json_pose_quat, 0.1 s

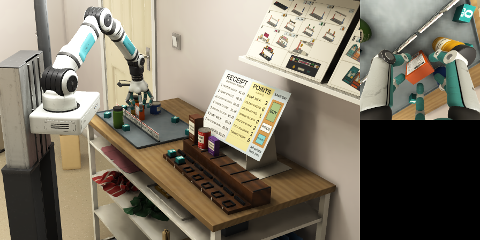R 268 612 80, 3 14 -99, 83 55 10, 70, tips 0 -43 147, 41 -14 146, 25 34 146, -25 35 147, -41 -14 146. Base. Camera 746 -1948 1003, -10 93 -36, 99 10 0
{"arm": {"position": [0.268, 0.612, 0.080], "rotation": [0.019, -0.468, -0.881, -0.070], "gripper": 0.070, "thumb": [0.000, -0.043, 0.147], "index": [0.041, -0.014, 0.146], "middle": [0.025, 0.034, 0.146], "ring": [-0.025, 0.035, 0.147], "little": [-0.041, -0.014, 0.146]}, "base": [0.000, 0.000, 0.000]}

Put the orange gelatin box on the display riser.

{"arm": {"position": [0.269, 0.612, 0.076], "rotation": [0.019, -0.468, -0.880, -0.071], "index": [0.042, -0.013, 0.146], "middle": [0.026, 0.034, 0.146], "ring": [-0.025, 0.035, 0.146], "little": [-0.042, -0.014, 0.146]}}
